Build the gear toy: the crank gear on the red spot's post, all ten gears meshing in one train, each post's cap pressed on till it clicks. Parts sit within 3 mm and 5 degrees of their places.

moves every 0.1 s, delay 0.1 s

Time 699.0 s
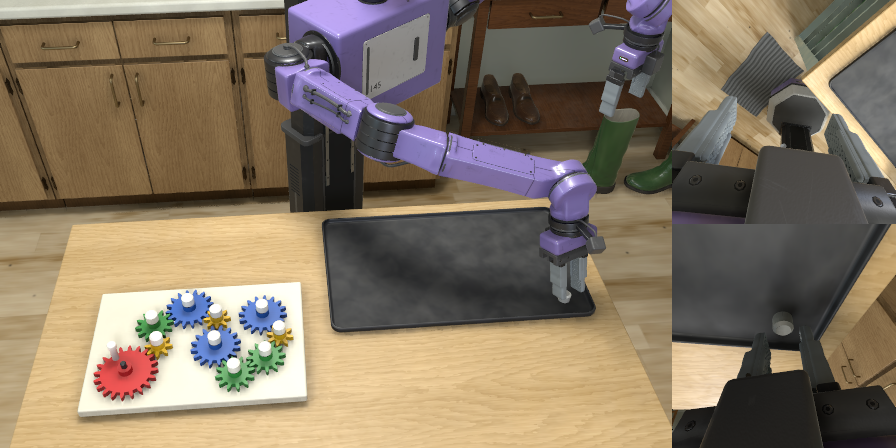C543 R609754474515595471589500546033e521688511 L641699553500600500425500433094e611637631

R500507500
hold
hold
R500500500500500500467
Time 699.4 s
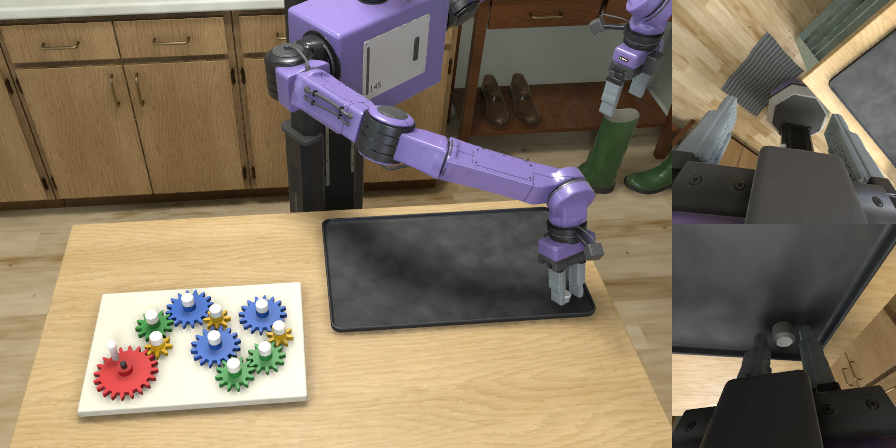C543 R609756474515595471589500546033e521689511 L641699553500600500425500433094e611637631

hold
hold
hold
R500499500
R500493500
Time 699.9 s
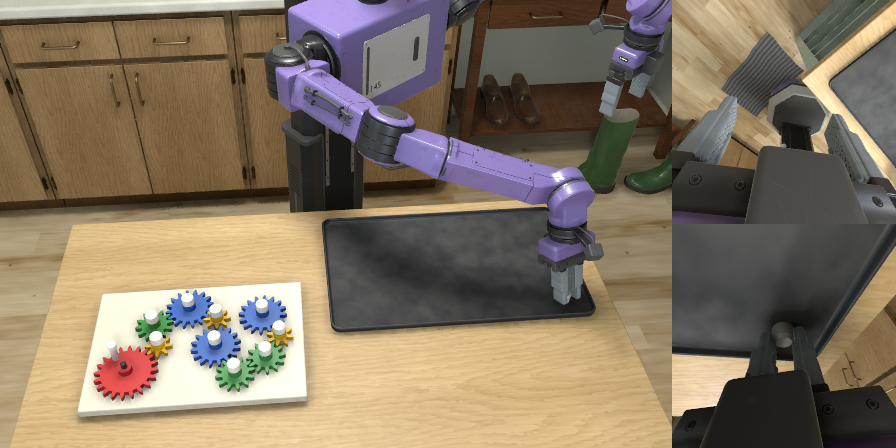C543 R609757474515595471589500546021e521689511 L641699553500600500425500433094e611637631

R499484500
R496468500500501500500
R491455498500502500500
R478449495500504500500e474472486
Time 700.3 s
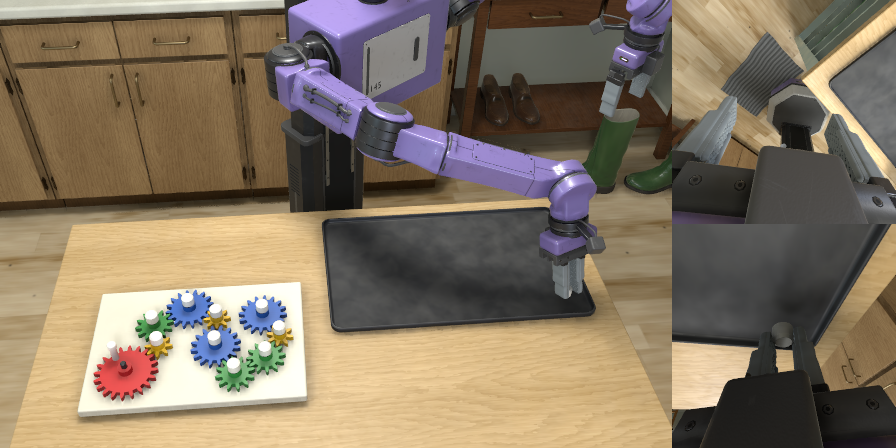C543 R608748474515594471589500545021e519684510 L641699553500600500425500433094e611637631

R463452492500505500500
R447466488500505500500
R438479485501505500500
R432491484501505501500
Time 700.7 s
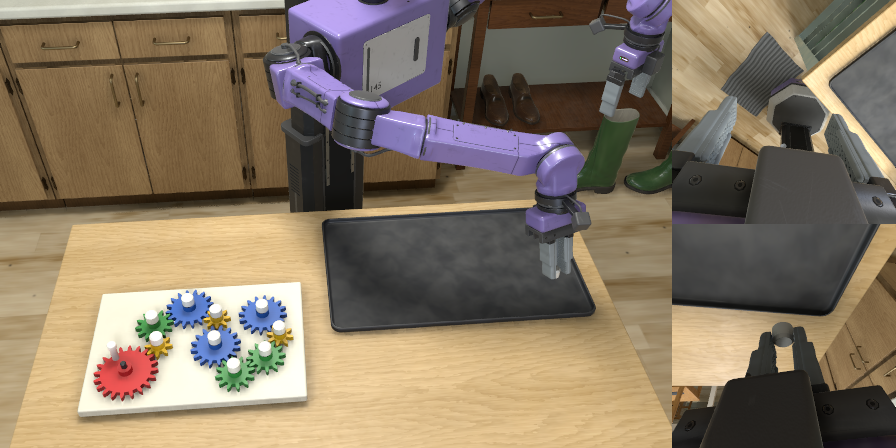C543 R594736471514594469591500541021e504675503 L641699553500600500425500433094e611637631

R430497484501505501500e435492482
R430499484501505501500e435497486
R429501484501505501500e435502490
R429500484501505501500e436502495
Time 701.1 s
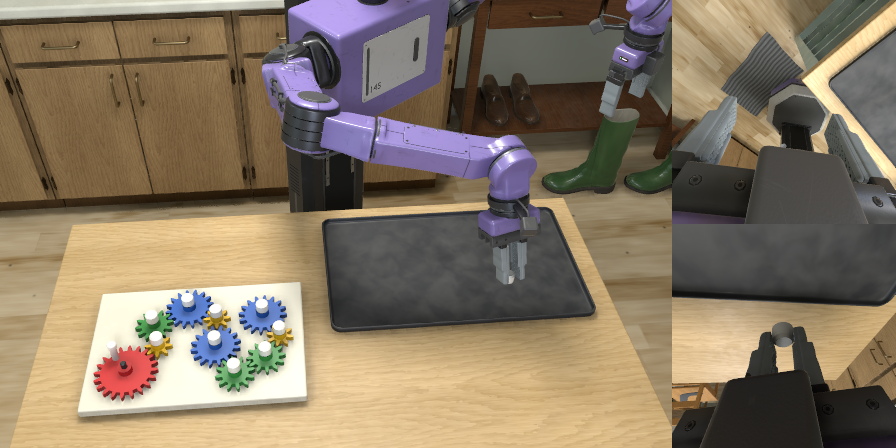C543 R572735465512594469593500536021e483673497 L641699553500600500425500433094e611637631

R429501484500505501500e437505499
R430500484500505501500e438507503
R430501484500505501500e439510507
R430500484501505500500e439513511
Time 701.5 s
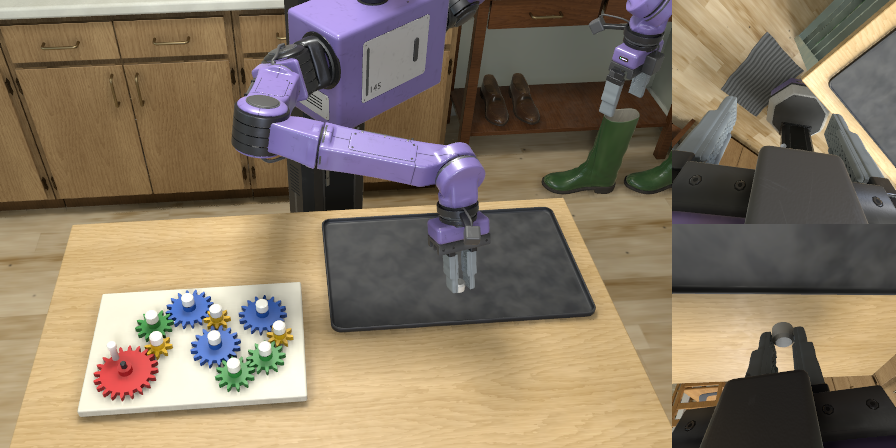C543 R549735460510594468595500530021e462675497 L641699553500600500425500433094e611637631

R429501484501505500500e442516514
R429501483501505501500e445518517
R429501483500505501500
R430501484500505501500
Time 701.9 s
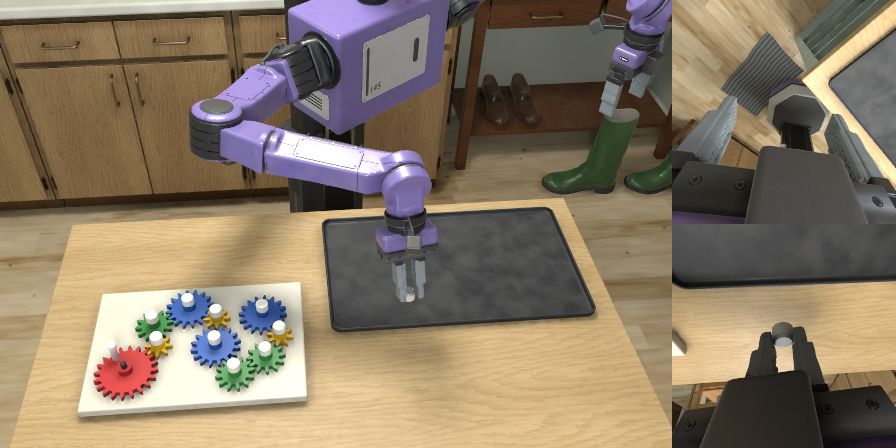C543 R526735454509594468597499525021e443681502 L641699553500600500425500433094e611637631

R430500484500505501500
R430500484500505501500
R429500484500505501500
R429501484500505501500
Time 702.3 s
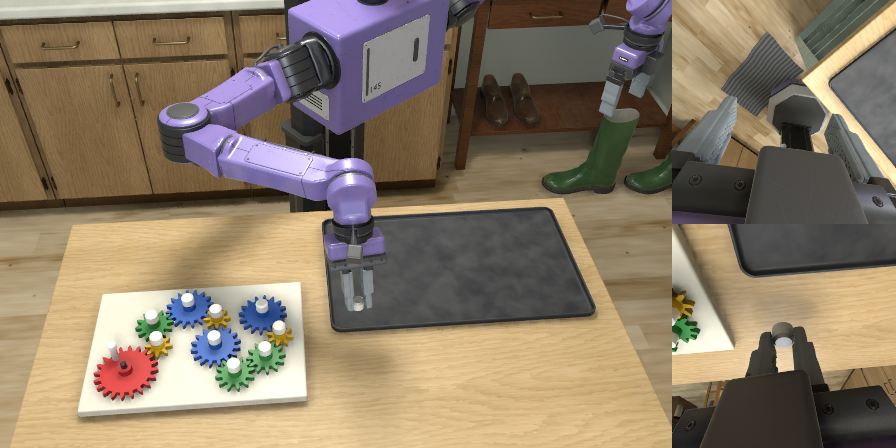C543 R504735448507594468598500520021e429688511 L641699553500600500425500433094e611637631

R429501484500505500500
R429501484500505501500
R429501483500505501500
R430500484500505501500
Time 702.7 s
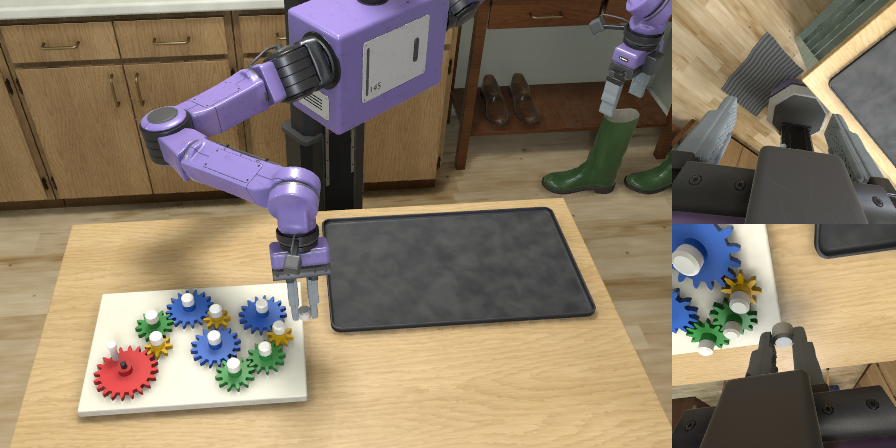C543 R481735443505594467599500515021e419696520 L641699553500600500425500433094e611637631

R429500484500506501500
R430500484500506500500
R430500484500505500500
R430501484500505500500
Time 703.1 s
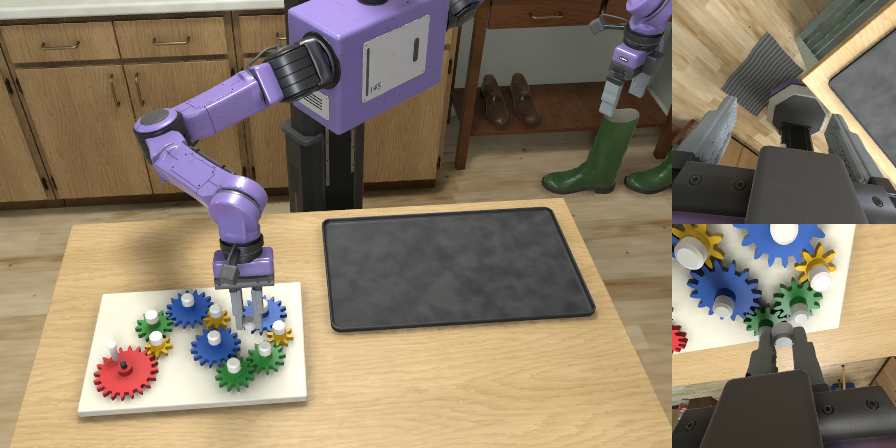C543 R455735436503595468600499508021e415702526 L641699553500600500425500433094e611637631

R430500484500505501500
R431500484500505501500
R431500484500505501500
R431501484500505501500
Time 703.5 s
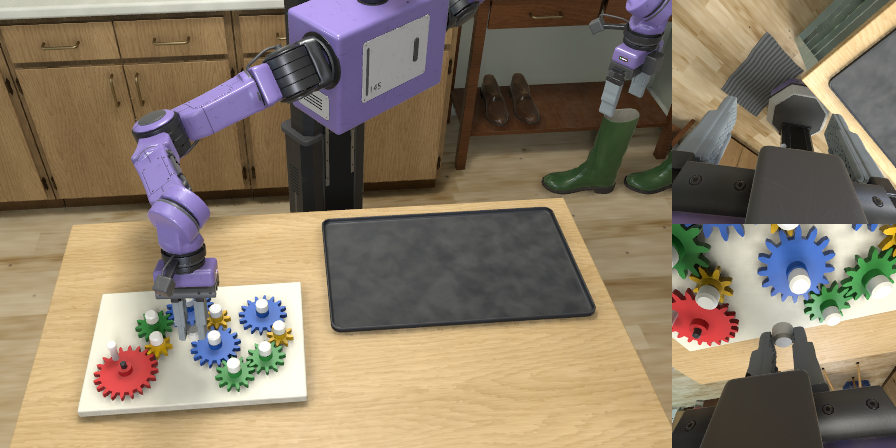C543 R435735432502595468600499504021e414703528 L641699553500600500425500433094e611637631

R432503485500505501500
R438508486499505501500
R448512488499505501500
R466511492
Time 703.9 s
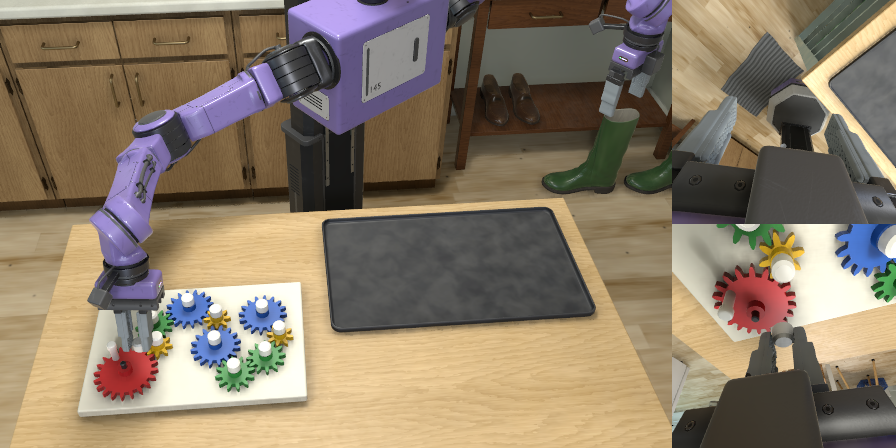C543 R414737427500595468600500498021e415702527 L641699553500600500425500433094e611637631

hold
hold
hold
hold
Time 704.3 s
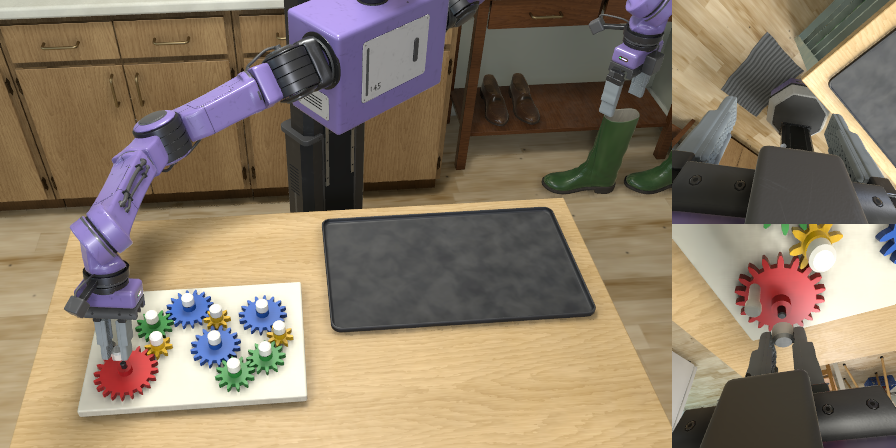C543 R410739426498595467600500496021e415702526 L641699553500600500425500433094e611637631

R500500500
R499503500
R498509500
R498511500500501500500
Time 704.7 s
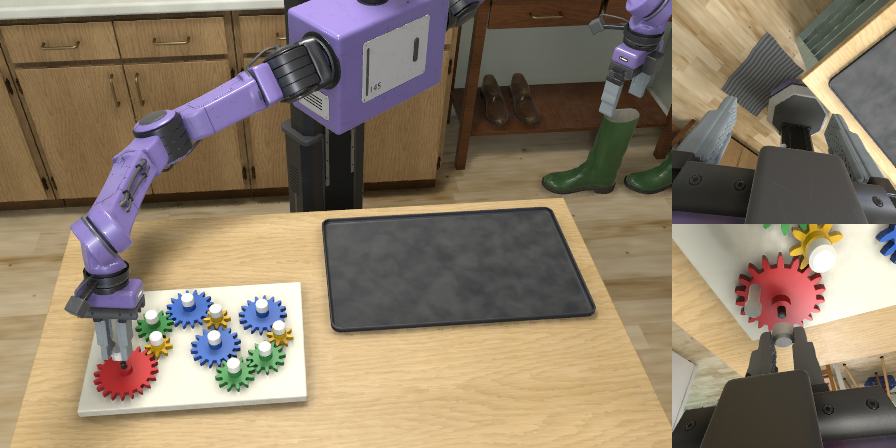C543 R410740425498595468600500496021e415702526 L641699553500600500425500433094e611637631

hold
hold
hold
hold
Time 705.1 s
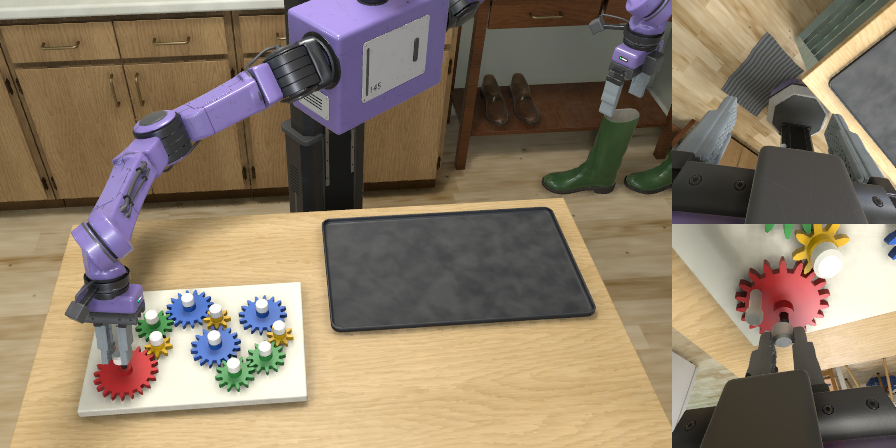C543 R409742425498595467600500495021e415702526 L641699553500600500425500433094e611637631

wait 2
R501503500
R502505500
R502508500
R501509500
R500511500
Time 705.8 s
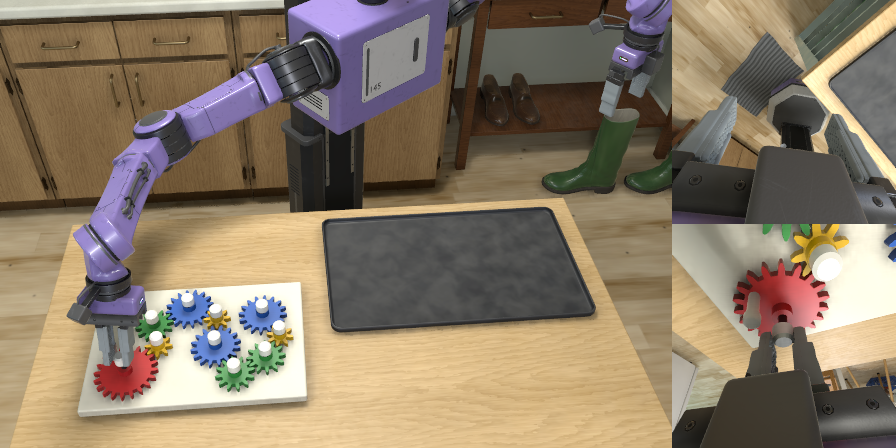C543 R410743425498595467600501495021e415703527 L641699553500600500425500433094e611637631

R500511500
R500511500
R500510499
R500509499
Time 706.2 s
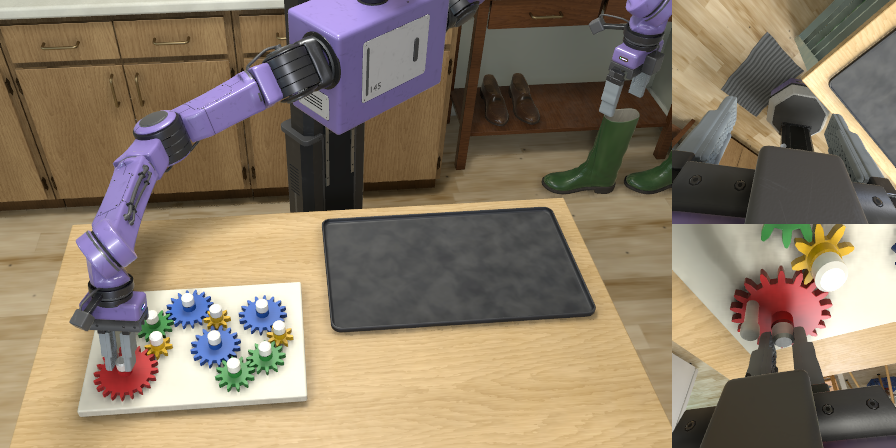C543 R410746425498594467600501495021e415703527 L641699553500600500425500433094e611637631

hold
hold
hold
R499503500
R500499500
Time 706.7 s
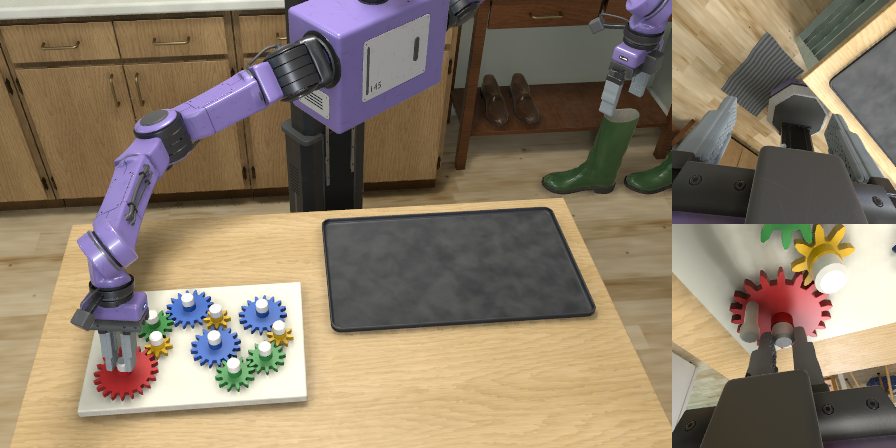C543 R410746425498594467600501495021e415703527 L641699553500600500425500433094e611637631

R500498500
hold
hold
hold
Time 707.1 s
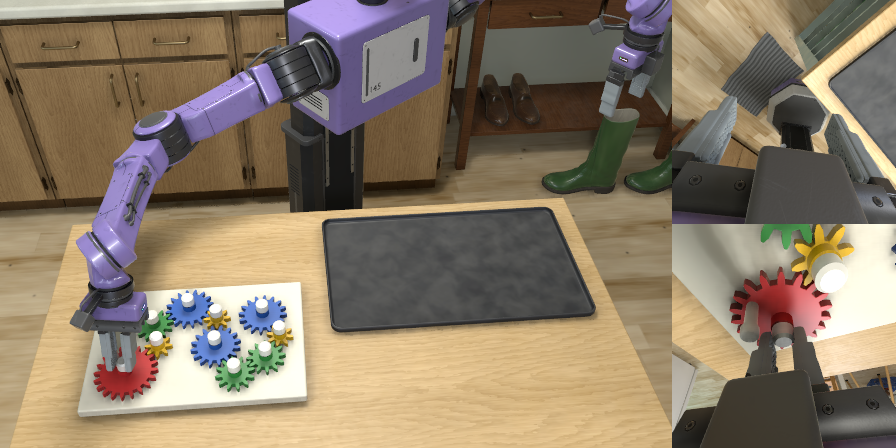C543 R410746425498595467600500495021e415703527 L641699553500600500425500433094e611637631

hold
R500500500
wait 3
R500500500500500500512
hold
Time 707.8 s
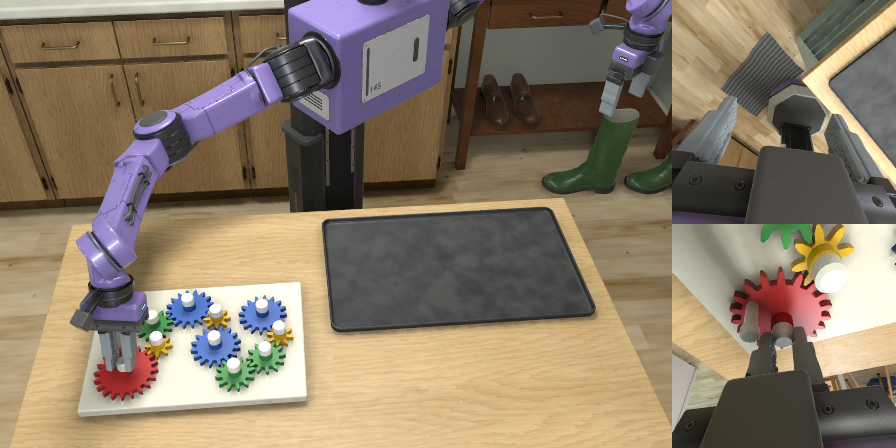C543 R410746425498595467600500495021e415703527 L641699553500600500425500433094e611637631

hold
hold
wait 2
R500499501
R500493501
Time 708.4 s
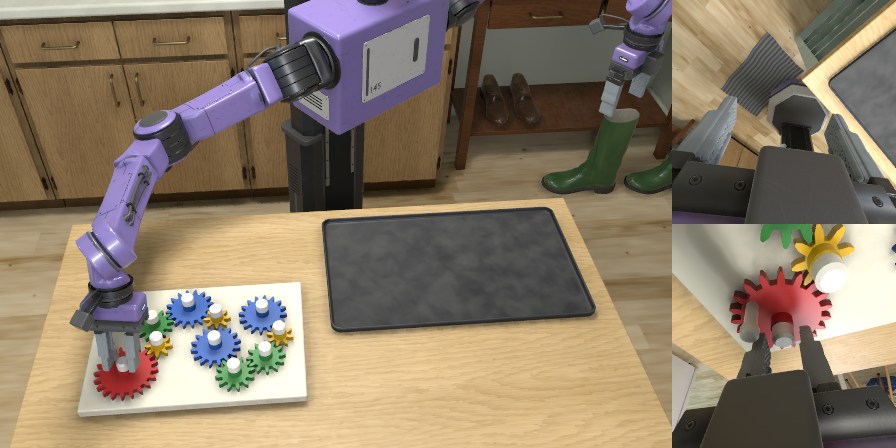C543 R410747425498595467600500495033e415703527 L641699553500600500425500433094e611637631

R500485500
R501472501
R502460503500500500540
R505450508500500500540
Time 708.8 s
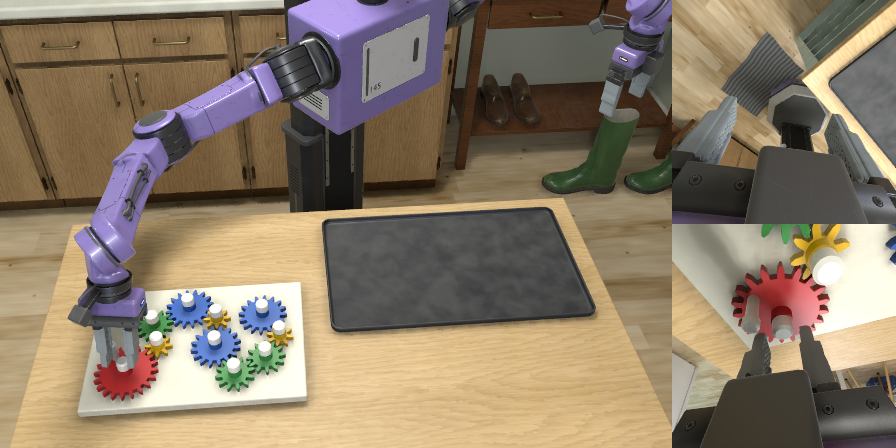C543 R410741426498594467600500495033e415702527 L641699553500600500425500433094e611637631

R508445515500500500540
R511449521500500500521
R512457525
R511469524
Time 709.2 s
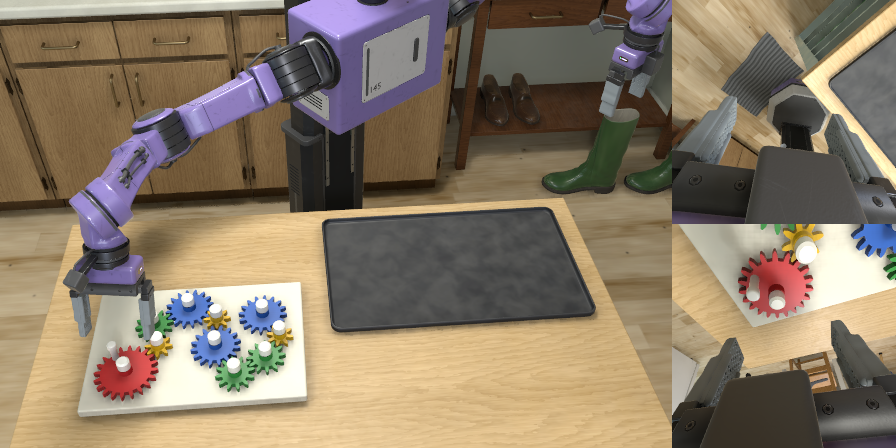C543 R413724430499594467600500495093e414702528 L641699553500600500425500433094e611637631

R509480520
R505489513
hold
hold
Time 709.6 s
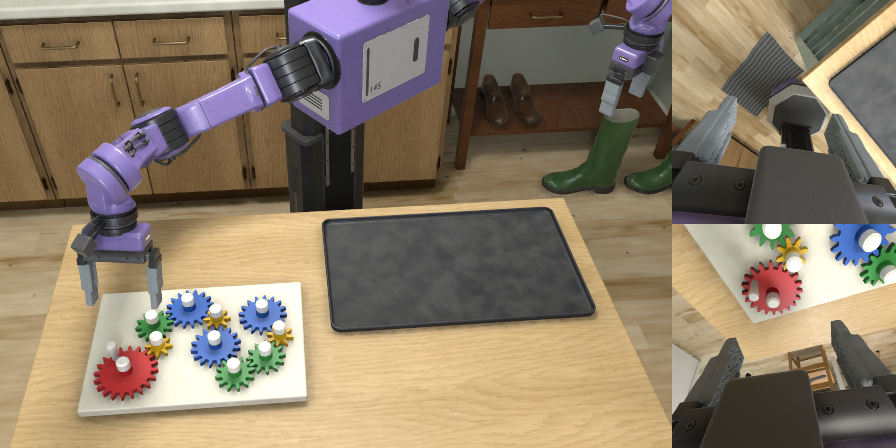C543 R415717437498594467600500495093e413703530 L641699553500600500425500433094e611637631

hold
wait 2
R501500500
R502500500
hold
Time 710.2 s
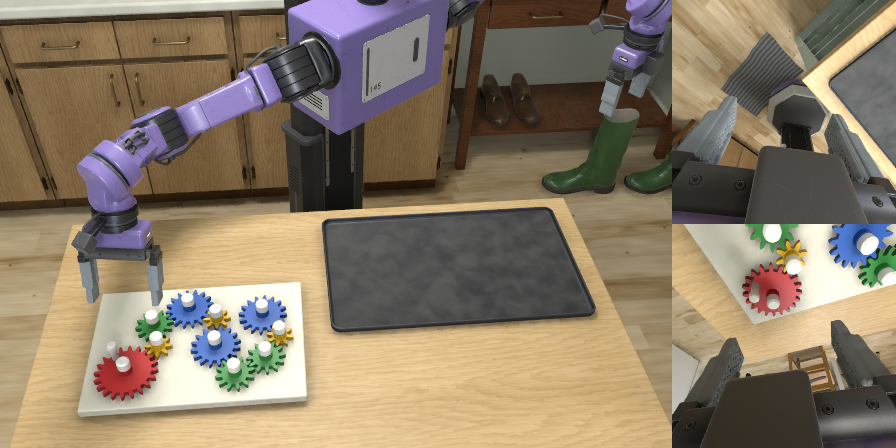C543 R415717437499594467600500495093e413703530 L641699553500600500425500433094e611637631

hold
hold
hold
hold
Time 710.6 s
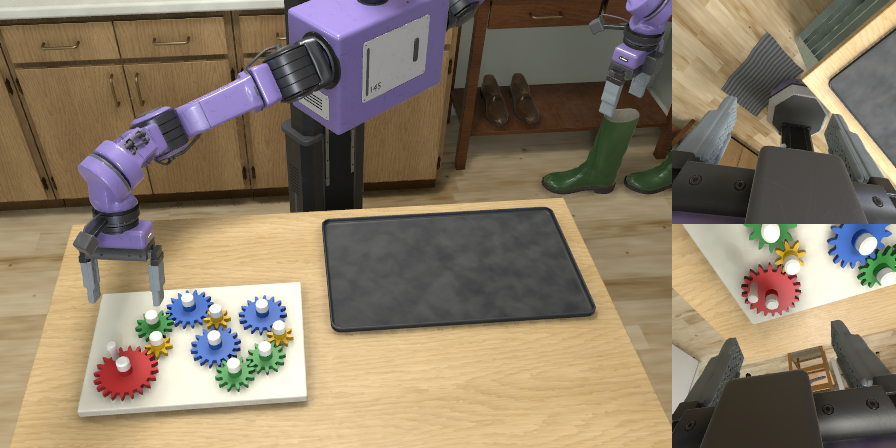C543 R416717437499594467600500495093e413703530 L641699553500600500425500433094e611637631

hold
hold
hold
hold
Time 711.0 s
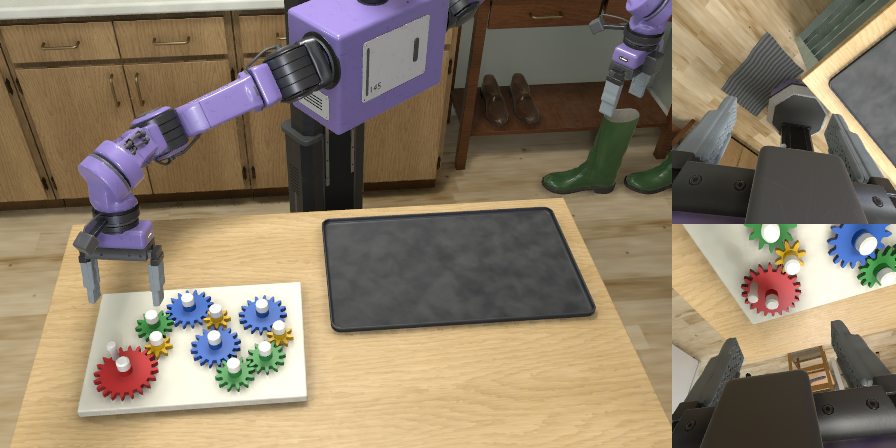C543 R416717437499594467600500495093e413703530 L641699553500600500425500433094e611637631

done
